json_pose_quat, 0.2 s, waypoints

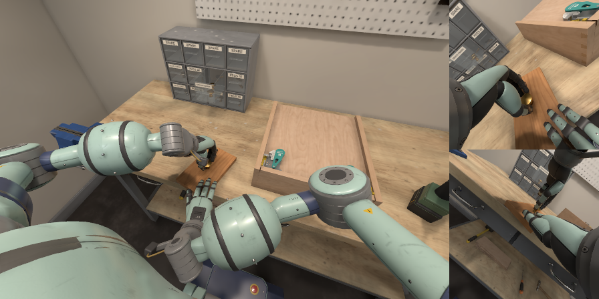R 313 173 -20, 25 6 -97, 95 20 25, 30, tips 56 104 74, 26 144 96, 4 154 102, -17 145 97. L 462 210 49, 0 2 -100, -99 15 0, 29, tips 16 -24 124, 24 -68 125, 7 -67 125, -11 -42 56. Camera 123 25 535, 63 22 -74, 33 -94 0
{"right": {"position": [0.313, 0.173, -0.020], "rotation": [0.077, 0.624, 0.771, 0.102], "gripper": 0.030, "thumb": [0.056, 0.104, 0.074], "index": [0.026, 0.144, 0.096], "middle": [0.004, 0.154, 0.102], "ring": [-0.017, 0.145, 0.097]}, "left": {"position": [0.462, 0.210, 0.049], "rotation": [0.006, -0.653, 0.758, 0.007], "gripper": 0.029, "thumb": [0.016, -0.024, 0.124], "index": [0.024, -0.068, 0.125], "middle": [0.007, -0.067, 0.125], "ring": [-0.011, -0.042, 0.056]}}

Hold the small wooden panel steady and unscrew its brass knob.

{"right": {"position": [0.312, 0.173, -0.027], "rotation": [0.062, 0.625, 0.774, 0.083], "gripper": 0.015, "index": [0.027, 0.144, 0.096], "middle": [0.004, 0.132, 0.121], "ring": [-0.017, 0.144, 0.097]}, "left": {"position": [0.465, 0.210, 0.049], "rotation": [0.003, -0.504, 0.864, 0.005], "gripper": 0.036, "thumb": [0.015, -0.021, 0.124], "index": [0.024, -0.071, 0.125], "middle": [0.006, -0.072, 0.124], "ring": [-0.011, -0.042, 0.057]}}
